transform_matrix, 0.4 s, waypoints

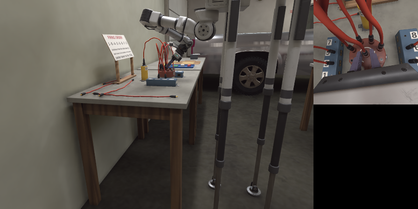R 517 -301 914, 66 10 -75, 15 -99 1, 24. Base. Camera 195 1185 1102, 26 -92 -31, -97 -26 -3
matrix: 0.738 0.150 0.658 0.517 0.116 -0.989 0.096 -0.301 0.665 0.006 -0.747 0.914; gripper: 0.024
base: 0.000 0.000 0.000

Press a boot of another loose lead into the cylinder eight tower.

matrix: 0.742 0.149 0.653 0.508 0.117 -0.989 0.093 -0.301 0.660 0.007 -0.751 0.918
